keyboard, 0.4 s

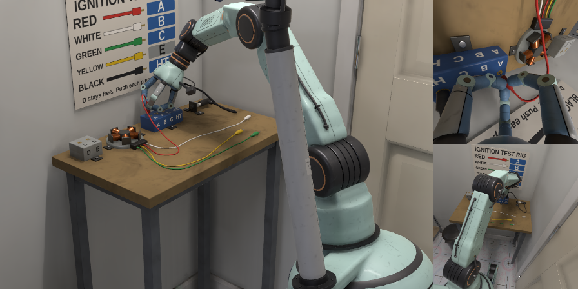R -194 618 1687, -55 80 -23, -74 -60 -31, 5, tips 0 -7 130, 11 5 133, -12 4 133. Base. Camera 1480, 0 40 92, 100 -1 0

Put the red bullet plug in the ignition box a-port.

> d1 f7 w1 i1 l2 x5
